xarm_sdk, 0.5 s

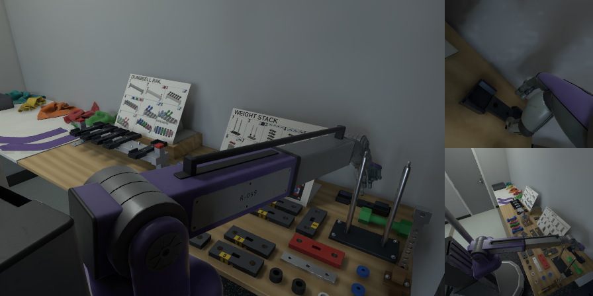R 854 -318 71, -6 -26 -96, 98 -22 0, 50, tips 15 15 122, 24 80 123, 6 80 123, -9 31 79, -18 32 70. Base. Camera -194 -274 630, 81 42 -41, 47 -88 2
arm.set_servo_cartesian([854.4, -318.1, 70.8, -179.8, 15.7, 77.5])
arm.set_gripper_position(460)
arm.move_thumb(14.7, 14.8, 121.8)
arm.move_index(24.2, 80.2, 122.8)
arm.move_middle(6.5, 80.1, 122.8)
arm.move_ring(-8.6, 31.5, 78.5)
arm.move_little(-18.1, 32.0, 70.2)
base.move(0.0, 0.0, 0.0)

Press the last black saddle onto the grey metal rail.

arm.set_servo_cartesian([853.7, -318.3, 52.7, -179.8, 15.8, 77.4])
arm.set_gripper_position(462)
arm.move_thumb(14.7, 15.4, 121.8)
arm.move_index(24.2, 80.4, 122.9)
arm.move_middle(6.5, 80.3, 122.7)
arm.move_ring(-8.6, 31.4, 78.1)
arm.move_little(-17.4, 32.3, 69.8)
base.move(0.0, -0.2, 0.0)
